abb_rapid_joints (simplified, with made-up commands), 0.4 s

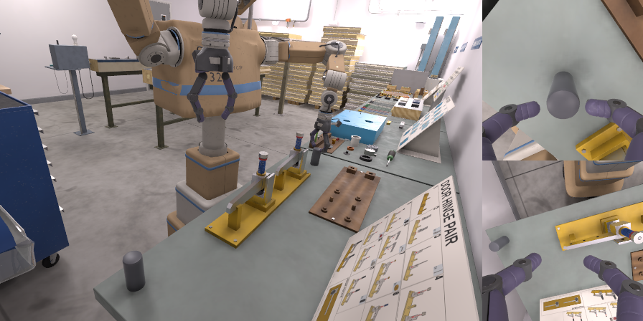R joints 142 36 -124 111 -75 37 74, 357 -291 1147, 0 0 -100, 12 99 0, 50, tips 0 -33 146, 0 33 147. L joints 100 51 -125 115 -63 -6 -58, 322 347 893, -1 0 -100, 88 -48 -1, 47, tips 0 32 130, 0 -32 131. Torso joints 563. Base. Camera 829 -672 1311, -63 65 -42, 69 72 8
T_ROB_R: MoveAbsJ [142.0,35.6,-124.3,110.6,-75.4,37.0,74.0], v10, fine, tool0;
T_ROB_R: g_MoveTo 49.7;
T_ROB_R: Set_thumb [0.0,-33.5,146.4];
T_ROB_R: Set_index [0.0,32.8,146.5];
T_ROB_L: MoveAbsJ [99.9,51.2,-124.6,114.9,-63.0,-5.6,-58.0], v10, fine, tool0;
T_ROB_L: g_MoveTo 47.4;
T_ROB_L: Set_thumb [0.0,32.1,129.8];
T_ROB_L: Set_index [0.0,-31.8,130.6];
Set_torso [563.2];
Set_base [0.0,0.0,0.0];

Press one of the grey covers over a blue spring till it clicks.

T_ROB_R: MoveAbsJ [141.9,35.7,-124.3,110.7,-75.3,36.9,74.1], v10, fine, tool0;
T_ROB_R: Set_thumb [0.0,-34.1,145.6];
T_ROB_R: Set_index [0.0,32.6,146.7];
T_ROB_L: MoveAbsJ [95.0,51.6,-121.7,112.9,-62.9,-8.0,-59.8], v50, fine, tool0;
T_ROB_L: g_MoveTo 47.3;
T_ROB_L: Set_thumb [0.0,32.1,130.2];
T_ROB_L: Set_index [0.0,-32.0,130.6];
